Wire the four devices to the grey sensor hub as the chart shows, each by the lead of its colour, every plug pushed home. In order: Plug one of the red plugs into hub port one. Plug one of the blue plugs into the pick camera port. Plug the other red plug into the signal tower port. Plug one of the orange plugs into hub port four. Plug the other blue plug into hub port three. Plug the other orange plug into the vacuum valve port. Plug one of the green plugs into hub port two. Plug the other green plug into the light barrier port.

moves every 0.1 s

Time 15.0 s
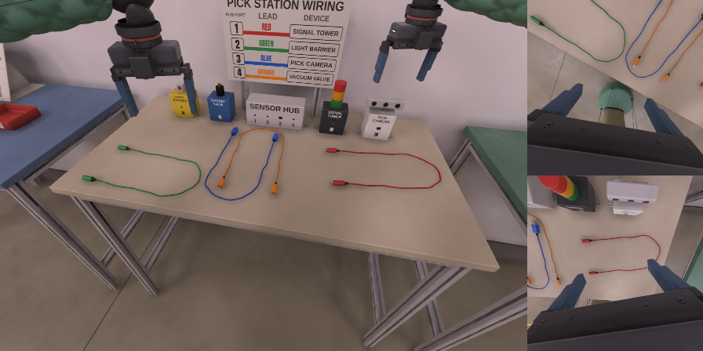C544 R587569411500600500600500509110e666533314 L446568364500600500600500509110e334531308

R499498498500500500493 L499499499500500500497
R500502494502501500500 L505501501501498500500
R501508488504503500480 L514504505502495500491
R504515480506505500500 L526507511503491500500
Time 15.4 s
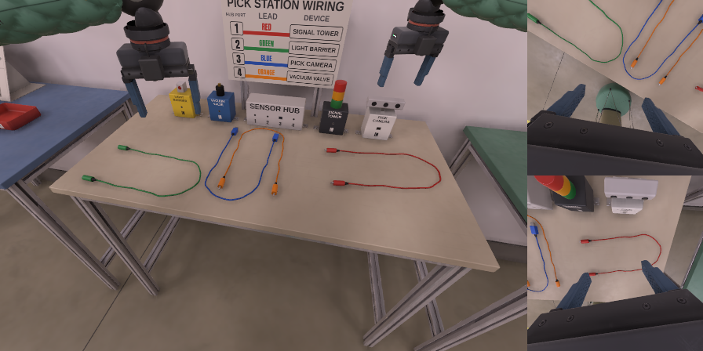C544 R587572408500600504600500506090e669534311 L450569366499600502599500514101e336531310

R506521473508506500483 L536510516504488501491
R508528466511508501500 L546514520505485501500e539496538
R509533460513509500484 L553517523506483501492e548495542
R509534457513510500500 L555517525506481502500e553496543
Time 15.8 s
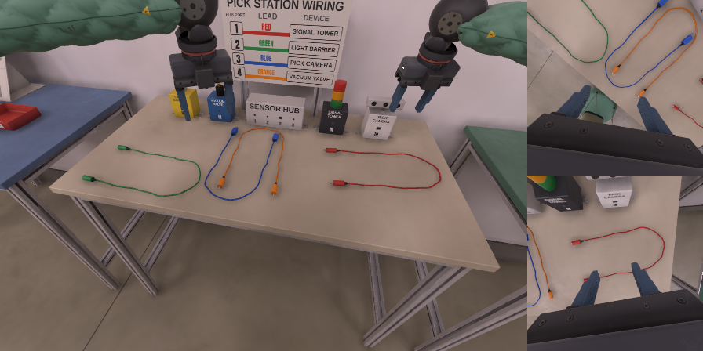C544 R591585393502598520600499494057e678541297 L470576375496600508593501536084e350528324

R508534456513510499487 L557518526506480502492e558498543
R507531461512509499500 L555518526506481502500e561499540
R506528464511508498492 L556519526506481503491e565500538
R506523470509507498500 L557519526506480503500e570501536
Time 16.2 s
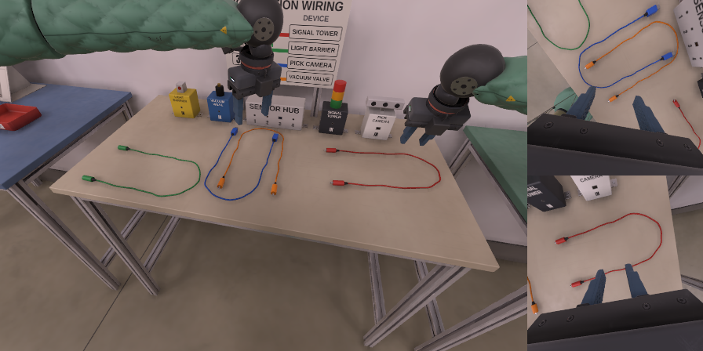C544 R594598378507593536598500482036e686550279 L493584387488598513580501561067e374526341

R505518475507506499496 L556518525506480503492
R503513481506504499500 L555517525505481504500
R502510485504503499500 L556517525505481504492
R501505491502502499500 L556517525505481505500
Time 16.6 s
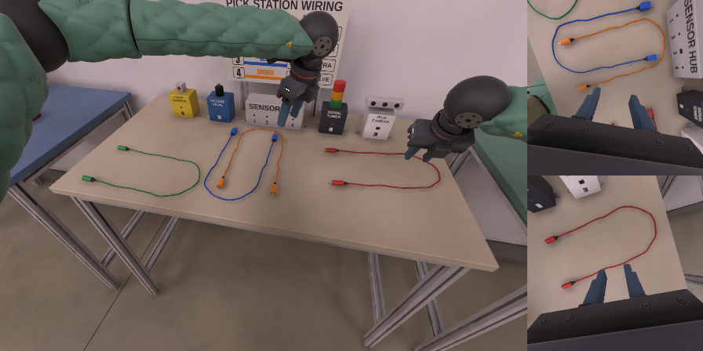C544 R596604371510590542597500476032e688554270 L516592397478596515559501581051e403527352

R500501495 L556518525505480505491
L555517524504480505500
L556518524504480505493
L554517523503481505500
